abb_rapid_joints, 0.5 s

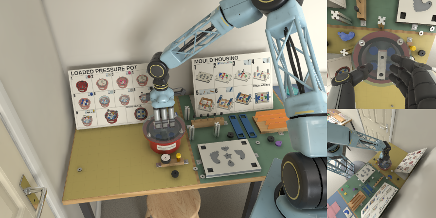R joints 56 48 49 106 -49 49 -112, 661 -229 150, -1 0 -100, -64 77 0, 44, tips 0 -35 175, 30 33 178, 0 32 178, -30 32 178. Torso joints 559. Camera 137 536 974, 43 -64 -64, -85 -53 -4
MoveAbsJ [56.3,48.3,48.8,106.5,-48.5,49.1,-112.2], vmax, fine, tool0;
g_MoveTo 43.8;
Set_thumb [0.0,-34.6,175.2];
Set_index [30.3,32.8,178.0];
Set_middle [0.0,32.5,177.9];
Set_ring [-30.3,32.5,177.7];
Set_torso [559.2];

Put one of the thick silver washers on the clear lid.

MoveAbsJ [57.6,45.8,50.9,106.0,-45.7,51.6,-114.1], vmax, fine, tool0;
g_MoveTo 44.3;
Set_thumb [0.0,-34.8,175.2];
Set_index [30.3,32.9,177.9];
Set_middle [0.0,32.7,177.9];
Set_ring [-30.3,32.7,177.6];
